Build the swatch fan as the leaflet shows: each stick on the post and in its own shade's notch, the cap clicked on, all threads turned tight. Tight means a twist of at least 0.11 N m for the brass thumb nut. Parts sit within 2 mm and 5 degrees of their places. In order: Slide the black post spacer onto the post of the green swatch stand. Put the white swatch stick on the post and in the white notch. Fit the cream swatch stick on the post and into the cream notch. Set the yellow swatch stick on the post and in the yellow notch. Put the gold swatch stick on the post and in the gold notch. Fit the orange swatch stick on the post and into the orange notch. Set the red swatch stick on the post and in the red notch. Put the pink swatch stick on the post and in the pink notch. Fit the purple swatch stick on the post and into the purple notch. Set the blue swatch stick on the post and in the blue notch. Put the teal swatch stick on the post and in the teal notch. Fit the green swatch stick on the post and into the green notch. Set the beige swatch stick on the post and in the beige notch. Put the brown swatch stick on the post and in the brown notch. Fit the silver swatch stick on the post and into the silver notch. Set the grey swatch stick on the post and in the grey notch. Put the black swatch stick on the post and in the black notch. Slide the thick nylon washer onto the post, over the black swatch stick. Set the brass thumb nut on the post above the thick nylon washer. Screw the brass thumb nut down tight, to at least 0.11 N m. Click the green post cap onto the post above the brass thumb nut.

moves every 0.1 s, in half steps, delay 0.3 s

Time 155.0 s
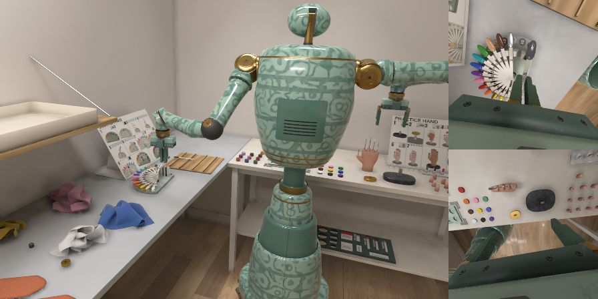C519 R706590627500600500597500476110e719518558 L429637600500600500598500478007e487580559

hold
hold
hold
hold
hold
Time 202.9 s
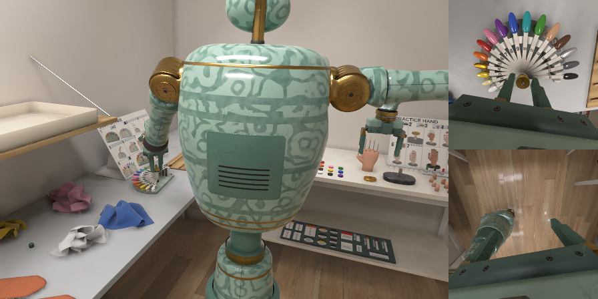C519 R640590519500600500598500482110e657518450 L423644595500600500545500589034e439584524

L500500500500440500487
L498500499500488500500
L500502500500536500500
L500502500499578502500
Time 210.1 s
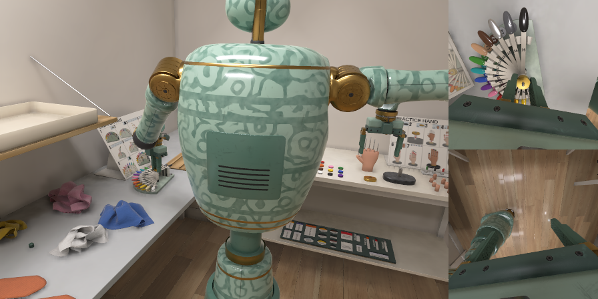C519 R640590518500600500598500482110e657518450 L423644595500600500552500415024e428580523

L502502501500616500500
L502502501500616500500
L502502501500614500500
L504502502502616501500
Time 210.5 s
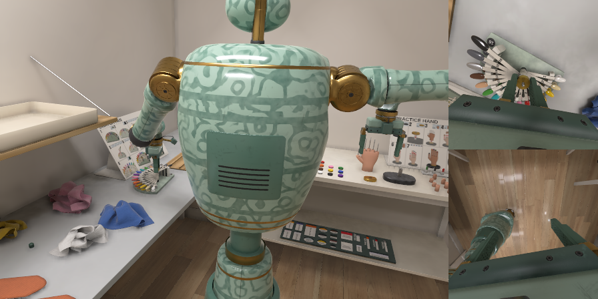C519 R640590518500600500598500482110e657518450 L422644595500600500481500402024e425577523

L504502502502616501500
L504502502500612500500
L504502502501592498500
L504502502501566498500
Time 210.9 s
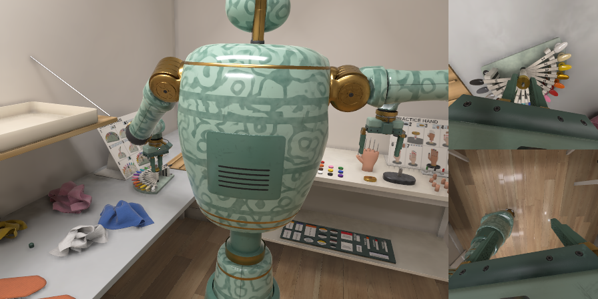C519 R640590518500600500598500482110e657518450 L422644595499600500414499448024e422576523

L504502502500536500500
hold
L505502503501502498500
hold
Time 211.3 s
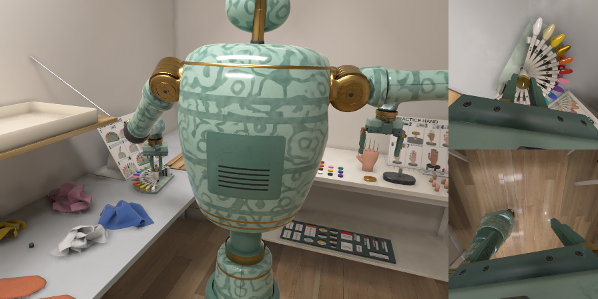C519 R640590518500600500598500482110e657518450 L422644595500600500400500497024e421575524

hold
L504500502501476498510
L504500502501450498500
L504498502501422498500
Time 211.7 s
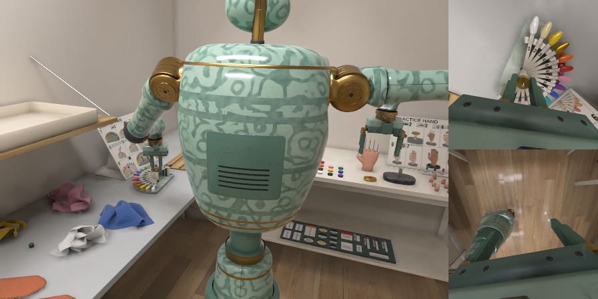C519 R640590518500600500598500482110e657518450 L422644595500600500400500498024e421574524

L500498500500402500500
L498498499500392500500
L498498499500388500500
L500498500500390500500
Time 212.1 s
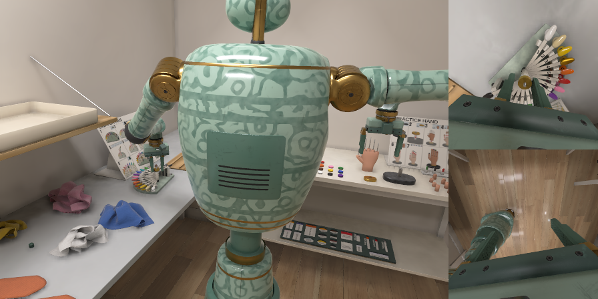C519 R641590518500600500598500482110e657518450 L423644595500600500414500449034e422575523

L500500500500390500500
L500500500500390500500e518512500
L498500499501390498500
L500500500499390497500
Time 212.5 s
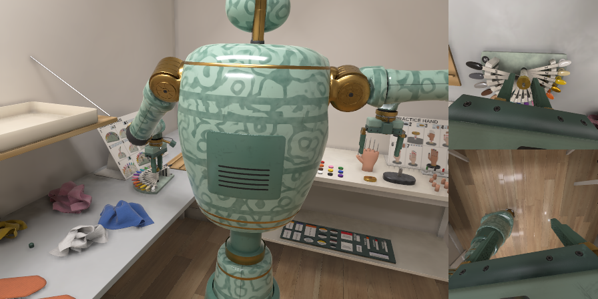C519 R641590519500600500598500482110e657518450 L423644595500600500477500403034e424577523

L498498499498390499500
L500498500500388500500
L498500499500390500500
L500500500500390500500
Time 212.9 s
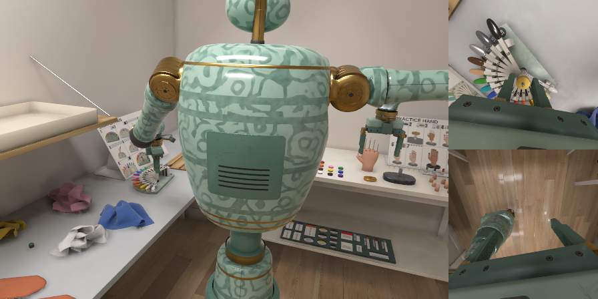C519 R640590519500600500598500482110e657518450 L423644595501600500554500416034e427579523

L500500500500388500500
L500498500500388500500
L498500499500390500500
L500500500501390498500
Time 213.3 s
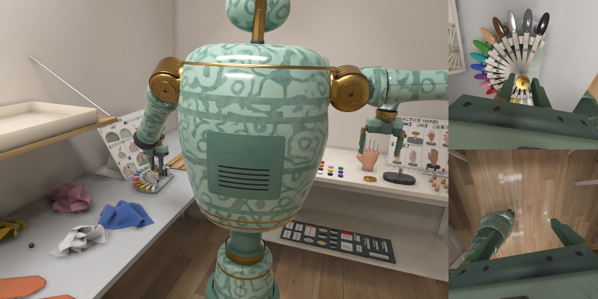C519 R640590519500600500598500482110e657518450 L423644595500600500598500481034e431581523

L499500497501390498500
L500498500500390500500
L498498499500390500500
L500500500500388500500
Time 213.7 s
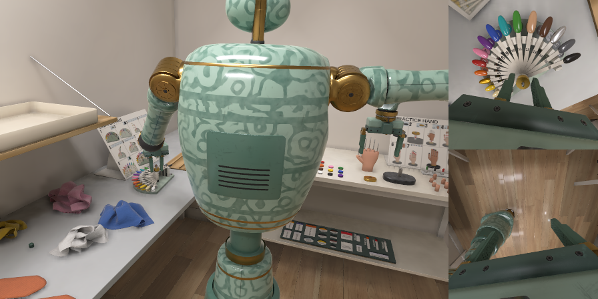C519 R640590519500600500598500482110e657518450 L423644595500600500582500557034e435583523

L500500500501392498500
L500500500501412498500
L498500499500440500487
L501500498499488502500
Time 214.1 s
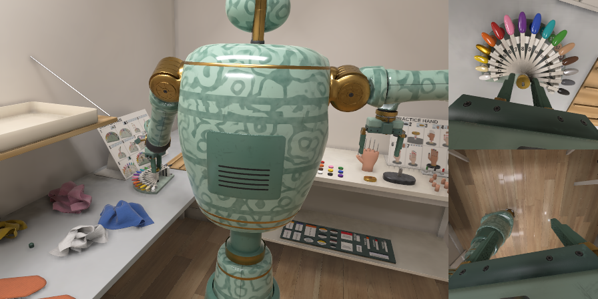C519 R641590519500600500598500482110e657518450 L423644595500600500517500599034e441584525

L500500500500536500500
L500500500500578500500
L500500500500602500496
L500500500499614502500
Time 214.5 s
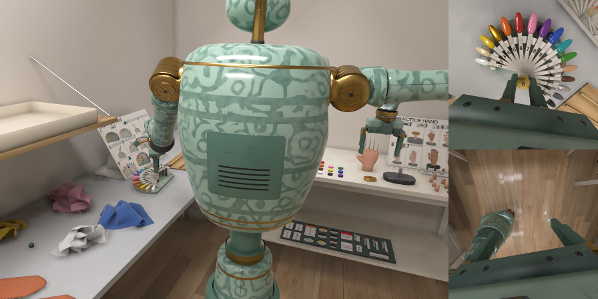C519 R640590519500600500598500482110e657518450 L423645595500600500510500599024e442584525

L500500500499616502500
L502500501500616500500
L503500499500616500500
L503500499502616501500
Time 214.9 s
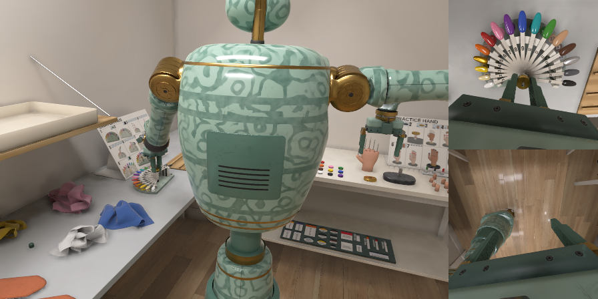C519 R640590519500600500598500482110e657518450 L423645595500600500573500568024e437583524

L503500499500616500500
L503500499499616502500
L503500499499616502500
L503500499500614500500
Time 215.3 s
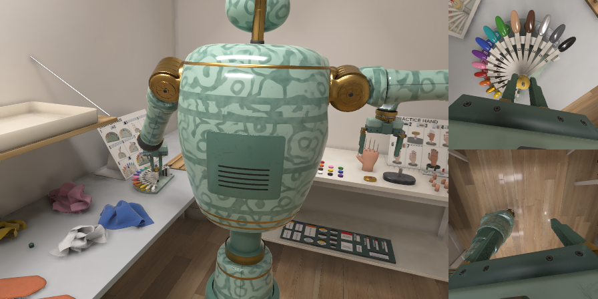C519 R640590519500600500598500482110e657518450 L423645595500600500598500481024e432582523

L503500499500614500500
L503500499500616500500
L503500499500616500500
L503500499500616500500
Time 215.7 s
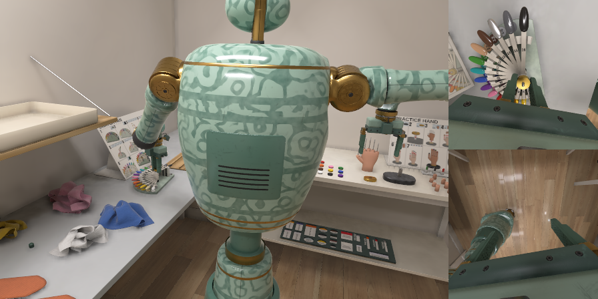C519 R640590519500600500598500482110e657518450 L422645595500600500560500420024e428579523

L503500499502614501500
L503502499502616501500
L504502500500616500500
L504502500500616500500
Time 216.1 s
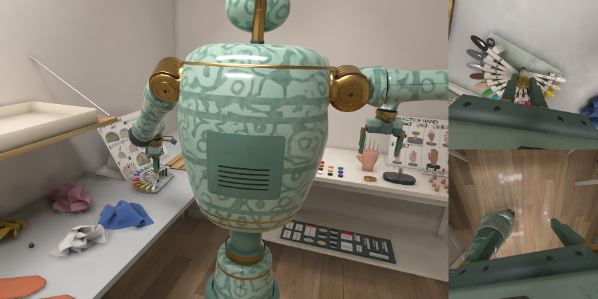C519 R640590519500600500598500482110e657518450 L422645595500600500481500402024e425577523

L504502500500608500500
L504502500500570500500
hold
hold
